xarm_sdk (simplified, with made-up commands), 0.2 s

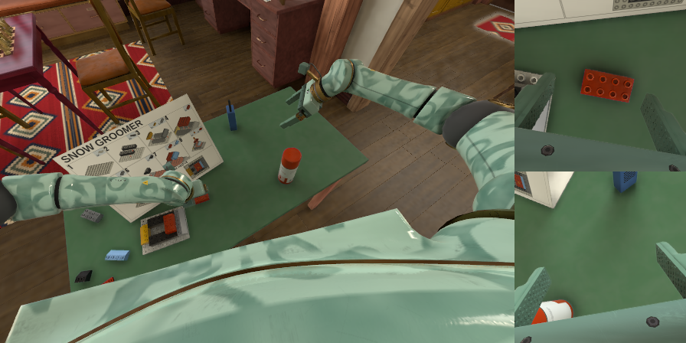R 567 -235 224, 30 57 -77, 89 -46 0, 110. L 403 155 69, 31 4 -95, 12 -99 0, 90. Base. Camera 113 -16 686, 47 -11 -88, -23 -97 0
right.set_servo_cartesian([567.1, -234.9, 224.0, 179.9, -40.1, 62.6])
right.set_gripper_position(850)
left.set_servo_cartesian([402.9, 155.0, 68.9, -180.0, -18.1, 6.7])
left.set_gripper_position(697)
base.move(0.0, 0.0, 0.0)

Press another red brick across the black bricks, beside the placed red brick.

right.set_servo_cartesian([566.9, -234.8, 223.9, 179.9, -40.1, 62.6])
left.set_servo_cartesian([411.2, 143.0, 59.5, -180.1, -15.4, 6.3])
